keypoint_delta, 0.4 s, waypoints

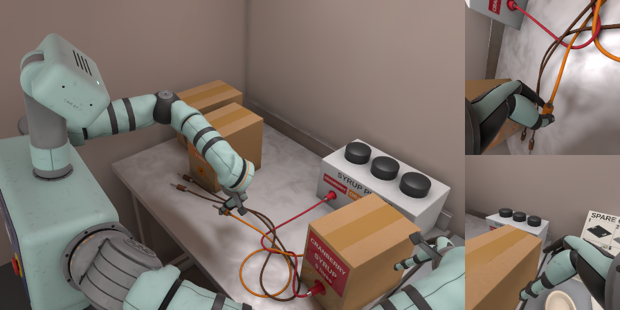R 358 620 499, -38 81 45, 78 1 63, 54, tips 13 -5 105, 13 85 105, 6 37 62. L -21 763 768, -54 84 4, -62 -36 -70, 6, tips 13 -27 104, 13 -52 105, 5 -38 53. Base. Camera 828, 0 60 80, 100 0 0

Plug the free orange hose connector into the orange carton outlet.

R500500500503500503496500497t500500500i500500500m500500500 L484512491471471529468476508t501488496i502512496m500500500 B500500500
